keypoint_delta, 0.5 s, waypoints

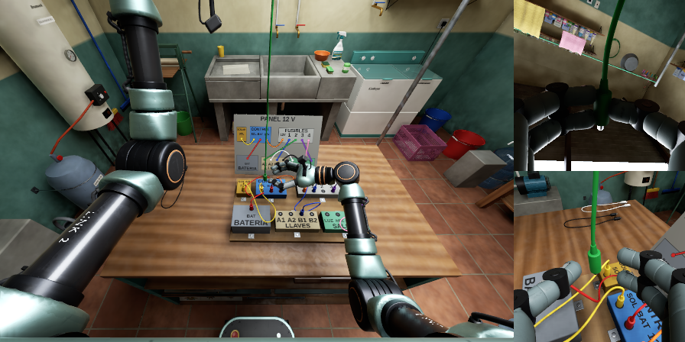R 62 509 436, -88 36 31, 31 -6 95, 32, tips 0 -25 146, 12 24 146, -12 24 146. L 37 18 463, 98 9 17, -19 34 92, 8, tips 0 15 129, 12 -10 130, -12 -10 130. Base. Head 0 48. Camera 747, 0 74 67, 100 0 0

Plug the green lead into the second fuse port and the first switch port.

R475507504506501514499503491t500506500i500494500m500494500 L499500500501497493498503507t500487492i500510494m500510494 B500500500
